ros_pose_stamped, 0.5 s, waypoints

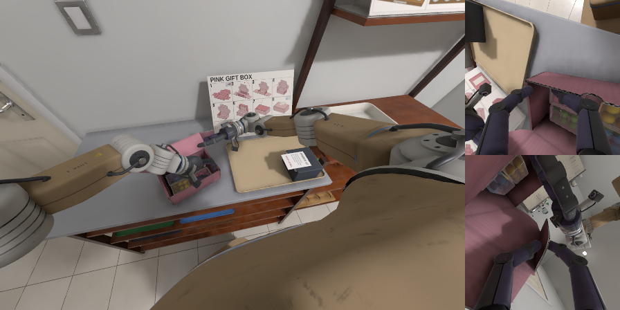R 474 -145 171, -1 100 1, -80 -1 61, 6, tips 0 -10 145, 0 13 148. L 409 -135 73, 4 -57 -82, -5 82 -57, 30, tips 0 23 147, 0 -23 147. Base. Head -32 52. Camera 83 -42 599, 53 -32 -79, -52 -85 0
right_pose: {position: {x: 0.4740, y: -0.1448, z: 0.1711}, orientation: {x: -0.317, y: 0.630, z: 0.637, w: 0.312}}
right_gripper: {position: 0.0059}
right_thumb: {thumb_x: 0.0000, thumb_y: -0.0100, thumb_z: 0.1450}
right_index: {index_x: 0.0000, index_y: 0.0125, index_z: 0.1477}
left_pose: {position: {x: 0.4086, y: -0.1354, z: 0.0730}, orientation: {x: -0.032, y: 0.954, z: -0.299, w: 0.012}}
left_gripper: {position: 0.0297}
left_thumb: {thumb_x: 0.0000, thumb_y: 0.0231, thumb_z: 0.1465}
left_index: {index_x: 0.0000, index_y: -0.0232, index_z: 0.1466}
base: {forward: 0.0000, left: 0.0000, turn_left: 0.000}
head: {pan: -0.551, tilt: 0.901}

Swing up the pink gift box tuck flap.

right_pose: {position: {x: 0.4760, y: -0.1596, z: 0.1722}, orientation: {x: -0.284, y: 0.645, z: 0.650, w: 0.284}}
right_gripper: {position: 0.0421}
right_thumb: {thumb_x: 0.0000, thumb_y: -0.0321, thumb_z: 0.1456}
right_index: {index_x: 0.0000, index_y: 0.0275, index_z: 0.1451}
left_pose: {position: {x: 0.4104, y: -0.1242, z: 0.0915}, orientation: {x: -0.035, y: 0.953, z: -0.300, w: 0.011}}
left_gripper: {position: 0.0308}
left_thumb: {thumb_x: 0.0000, thumb_y: 0.0242, thumb_z: 0.1464}
left_index: {index_x: 0.0000, index_y: -0.0233, index_z: 0.1466}
head: {pan: -0.550, tilt: 0.901}
